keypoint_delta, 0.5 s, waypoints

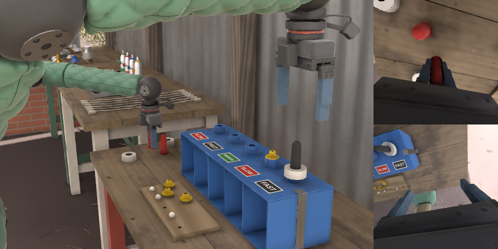R 204 211 795, 0 100 0, 37 0 -93, 110. L -140 551 1572, 0 100 0, 38 0 -93, 22. Base. Camera 611, -1 29 96, 100 2 0

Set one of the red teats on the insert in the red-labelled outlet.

R501500499500501500500501500 L588373387498500503502500495 B500500500
